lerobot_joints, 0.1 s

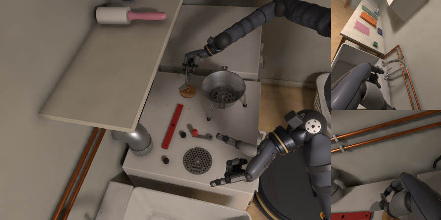R joints 64 60 -77 94 42 -27 104, 670 -266 995, 38 66 -65, 87 -50 1, 0, tips 15 36 124, 16 57 125, 6 44 65, -9 41 57, -21 41 52. L joints 77 61 -43 127 35 -104 155, 559 329 1312, 94 -23 -27, -15 -95 29, 72, tips 15 12 123, 15 -106 124, 6 -44 74, -10 -40 66, -21 -39 60. Torso joints 737. Base. Camera 591 599 1915, 15 -57 -81, -99 -7 -13
{"right_j1.pos": 64.3, "right_j2.pos": 60.4, "right_j3.pos": -77.5, "right_j4.pos": 94.0, "right_j5.pos": 41.7, "right_j6.pos": -27.5, "right_j7.pos": 104.0, "right_grip.pos": 0, "right_thumb_x.pos": 14.8, "right_thumb_y.pos": 35.6, "right_thumb_z.pos": 124.2, "right_index_x.pos": 16.2, "right_index_y.pos": 57.2, "right_index_z.pos": 125.5, "right_middle_x.pos": 6.5, "right_middle_y.pos": 44.0, "right_middle_z.pos": 64.8, "right_ring_x.pos": -9.4, "right_ring_y.pos": 40.6, "right_ring_z.pos": 57.4, "right_little_x.pos": -21.4, "right_little_y.pos": 40.7, "right_little_z.pos": 52.3, "left_j1.pos": 76.8, "left_j2.pos": 60.5, "left_j3.pos": -43.0, "left_j4.pos": 126.6, "left_j5.pos": 35.5, "left_j6.pos": -104.5, "left_j7.pos": 155.3, "left_grip.pos": 75, "left_thumb_x.pos": 15.1, "left_thumb_y.pos": 12.3, "left_thumb_z.pos": 123.0, "left_index_x.pos": 15.5, "left_index_y.pos": -105.6, "left_index_z.pos": 123.8, "left_middle_x.pos": 6.1, "left_middle_y.pos": -43.7, "left_middle_z.pos": 74.0, "left_ring_x.pos": -9.7, "left_ring_y.pos": -40.4, "left_ring_z.pos": 66.5, "left_little_x.pos": -20.9, "left_little_y.pos": -38.7, "left_little_z.pos": 60.0, "t1.pos": 736.9, "forward.pos": 0.0, "left.pos": 0.0, "turn_left.pos": 0.0}

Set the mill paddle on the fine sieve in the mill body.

{"right_j1.pos": 65.6, "right_j2.pos": 60.8, "right_j3.pos": -77.5, "right_j4.pos": 94.6, "right_j5.pos": 43.7, "right_j6.pos": -28.4, "right_j7.pos": 102.8, "right_grip.pos": 0, "right_thumb_x.pos": 15.9, "right_thumb_y.pos": 47.5, "right_thumb_z.pos": 120.3, "right_index_x.pos": 18.0, "right_index_y.pos": 45.5, "right_index_z.pos": 121.4, "right_middle_x.pos": 6.5, "right_middle_y.pos": 45.0, "right_middle_z.pos": 62.7, "right_ring_x.pos": -10.4, "right_ring_y.pos": 41.6, "right_ring_z.pos": 56.4, "right_little_x.pos": -21.1, "right_little_y.pos": 40.9, "right_little_z.pos": 52.0, "left_j1.pos": 76.8, "left_j2.pos": 60.5, "left_j3.pos": -43.0, "left_j4.pos": 126.6, "left_j5.pos": 35.5, "left_j6.pos": -104.5, "left_j7.pos": 155.3, "left_grip.pos": 75, "left_thumb_x.pos": 15.0, "left_thumb_y.pos": 12.0, "left_thumb_z.pos": 123.1, "left_index_x.pos": 15.7, "left_index_y.pos": -105.7, "left_index_z.pos": 124.2, "left_middle_x.pos": 6.1, "left_middle_y.pos": -43.7, "left_middle_z.pos": 73.9, "left_ring_x.pos": -9.8, "left_ring_y.pos": -40.5, "left_ring_z.pos": 66.2, "left_little_x.pos": -20.7, "left_little_y.pos": -38.7, "left_little_z.pos": 60.0, "t1.pos": 736.9, "forward.pos": -0.2, "left.pos": 0.0, "turn_left.pos": 0.0}
